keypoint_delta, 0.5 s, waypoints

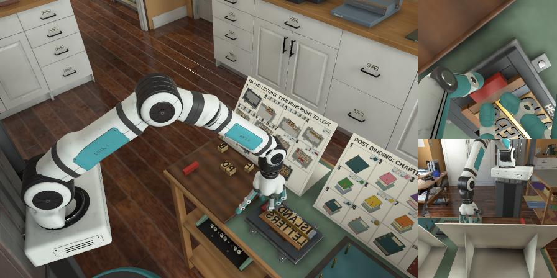R 153 1004 746, 1 100 0, 65 -1 -76, 27, tips 0 -20 147, 106 -34 135, 14 18 147, -12 17 147, -106 -35 135. Base. Camera 1057, -3 68 73, 100 5 0

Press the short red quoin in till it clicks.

R491506510503500496498500502t500500499i506498495m498498500r500500500l493498494 B500500500
